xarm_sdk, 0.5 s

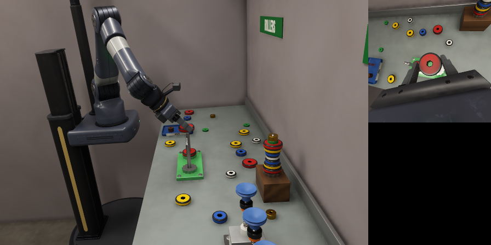R 439 -353 192, 60 24 -76, 37 -93 0, 57. Base. Camera 487 -1329 580, -5 93 -36, 100 2 -9
arm.set_servo_cartesian([439.0, -353.3, 192.1, 179.8, -40.3, 21.8])
arm.set_gripper_position(443)
base.move(0.0, 0.0, 0.0)

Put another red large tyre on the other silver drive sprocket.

arm.set_servo_cartesian([436.6, -366.5, 182.8, 179.9, -40.3, 20.8])
arm.set_gripper_position(382)
